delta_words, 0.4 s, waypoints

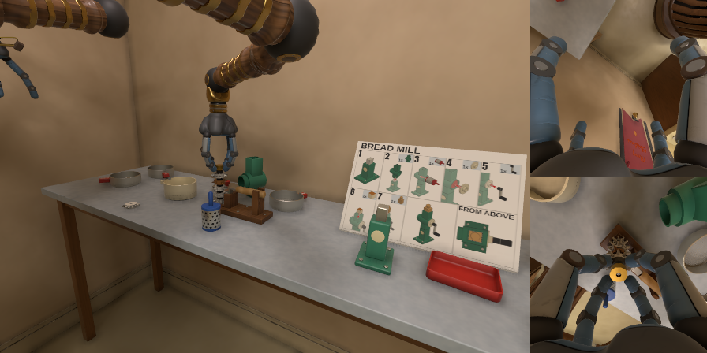R -156 201 888, 0 100 0, 86 0 -51, 37, tips 0 -28 179, 28 0 179, 0 28 179, -28 0 179. L -892 -24 876, 0 100 0, 82 0 -58, 195, tips 0 110 179, 110 0 179, 0 -110 179, -110 0 179. Camera 365, 1 26 97, 100 -3 0

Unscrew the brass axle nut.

R right 0 close 25t500508500i491500500m500491500r509500500 L right 0 tipaway 0
